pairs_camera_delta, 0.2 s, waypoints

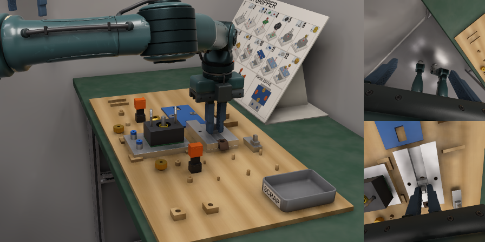R 74 14 1065, -2 92 40, 94 -12 32, 13. L -405 -295 1236, -1 92 40, 82 24 -52, 110. Base. Camera 484, 1 -92 -40

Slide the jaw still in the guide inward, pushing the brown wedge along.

R: position x=-4 y=-5 z=+11 grip=-10 | L: position x=+0 y=+0 z=+0 | base forward=+0 left=+0 turn_left=+0.0
